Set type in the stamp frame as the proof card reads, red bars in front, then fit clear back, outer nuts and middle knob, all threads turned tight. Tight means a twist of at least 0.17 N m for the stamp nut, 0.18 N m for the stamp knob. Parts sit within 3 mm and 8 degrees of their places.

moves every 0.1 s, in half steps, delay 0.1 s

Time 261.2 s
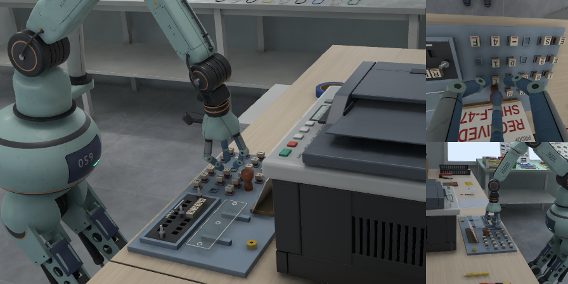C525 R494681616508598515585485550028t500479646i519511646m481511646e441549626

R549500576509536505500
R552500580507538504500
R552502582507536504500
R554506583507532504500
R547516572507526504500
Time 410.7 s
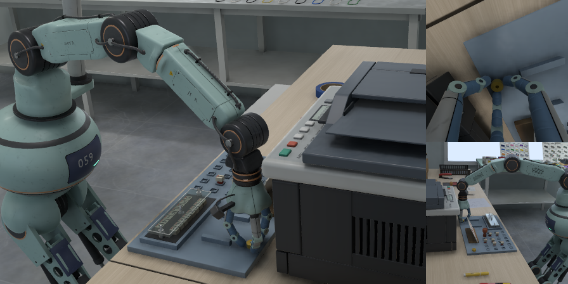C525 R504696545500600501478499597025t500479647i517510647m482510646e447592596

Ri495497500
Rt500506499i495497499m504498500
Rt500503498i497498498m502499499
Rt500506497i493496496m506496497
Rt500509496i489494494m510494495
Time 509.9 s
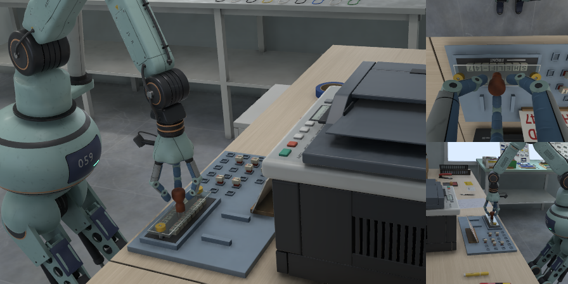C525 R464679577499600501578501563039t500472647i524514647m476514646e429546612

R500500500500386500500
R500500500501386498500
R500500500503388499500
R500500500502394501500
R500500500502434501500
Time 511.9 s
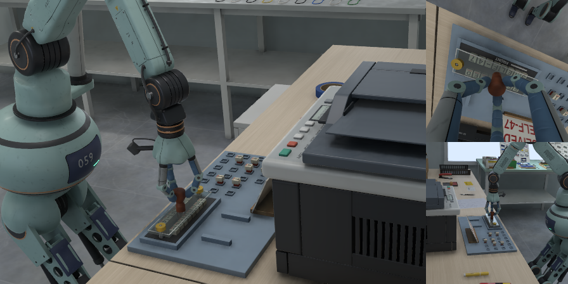C525 R464680577499600501565500576025t500480645i517509646m482511645e429546612

R500498500497608501500
R500498500497606501500
R500498500500606500500
R500498500500608500500
R500498500499608502500
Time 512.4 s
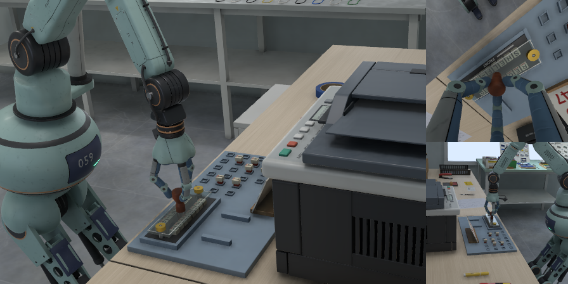C525 R464680577499600501599501485025t500480645i517509645m482511645e429546612

R499498502499606502500i473487483
R499498502497606501500
R498498499497606501500
R498498499499604502500
R500498500500584500500t500520489i473488483m524483483
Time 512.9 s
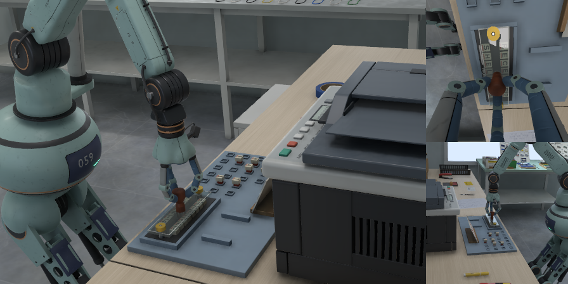C525 R464680577499600501540501409025t500480645i518509645m483511645e429546612

R499498502500566500500
R499498502499554502500i471490483m522481484
R500498500499552502500
R500498500500540500500i469492482m521479483
R500500500500484500500
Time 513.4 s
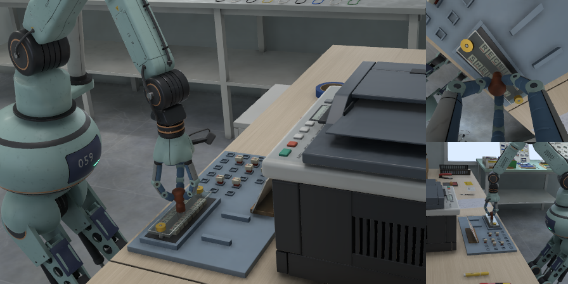C525 R464680577499600501484501401025t500480645i519506645m485514645e429546612

Rt500520489i468493482m520476483
hold
hold
R497500501500502500500
R497500501500504500500t500521489m523477481
R497500501500512500500
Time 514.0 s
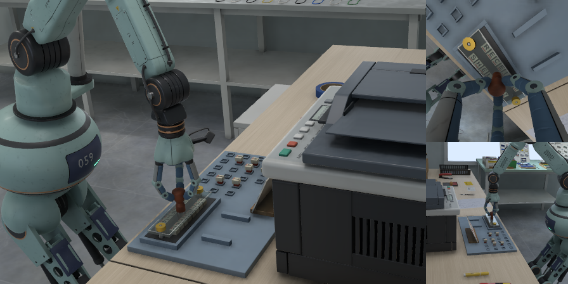C525 R465680577499600501495501400024t500480645i518508645m483512645e429546612

R497500501500518500500i469493482
R497500501500520500500
R500500500500500500500m521475481
hold
Ri468494482m521474481
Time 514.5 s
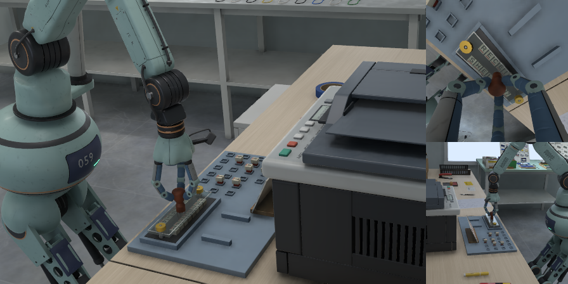C525 R465680577500600501488501401024t500480645i518508645m484513645e429546612

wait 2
Rt501519490i471492483m522478482
Rt500509496i487496494m510490494
R500498500t500499500i500501500m499500500
Rt500497500i502502500m498501500
Rt500496500i503503500m496501500
Rt500487500i512509500m488505500
Rt500486501i513510501m485505501
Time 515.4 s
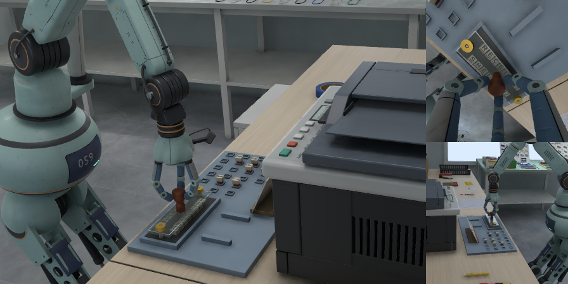C525 R465680577499600501489501401033t500475645i521510646m480515646e429546612

Ri510507501m489504501
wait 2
Ri500501500m499500500
Rt500499500i500501500
R500498500
R500496500
R500494500
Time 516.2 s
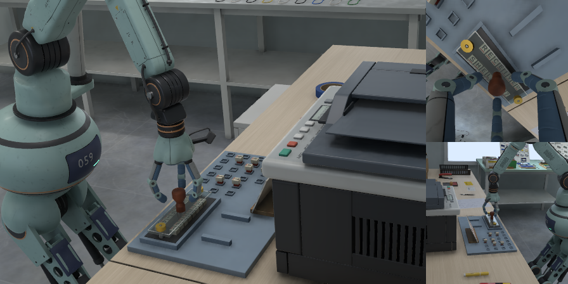C525 R465679577499600501489501401060t500462646i533519647m467519647e429546612

R500486500
R500474500
R498458499
R497442501
R488430498
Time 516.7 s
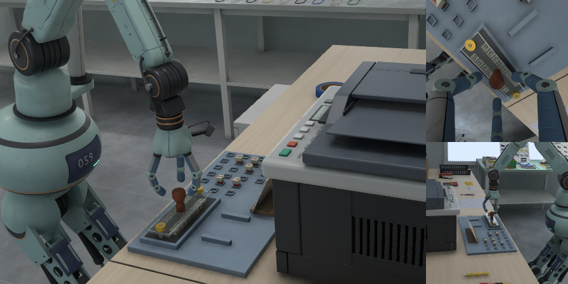C525 R464673577500600501489500401060t500462646i533519647m467519647e426543615

R475424495
R469432494
R469448494
R475468495
R484482496
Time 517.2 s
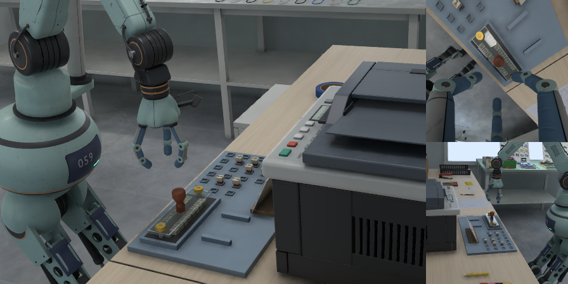C525 R458656575500600500489500401060t500462646i533519647m467519647e416533622

hold
R498498499
hold
hold
hold
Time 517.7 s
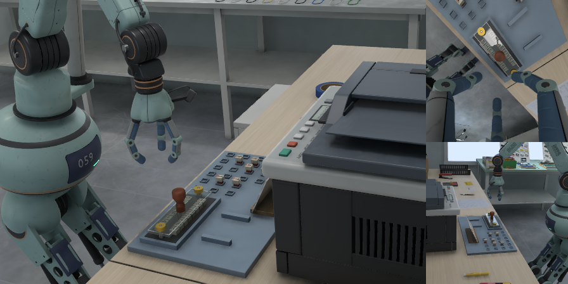C525 R456653575500600501489501401060t500462646i533519647m467519647e414531623

hold
hold
hold
hold
hold
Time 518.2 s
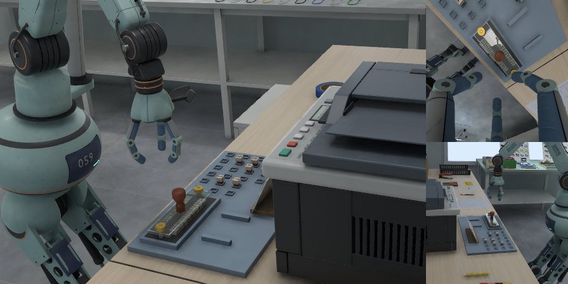C525 R456653575500600501489501401060t500462646i533519647m467519647e414531623

done
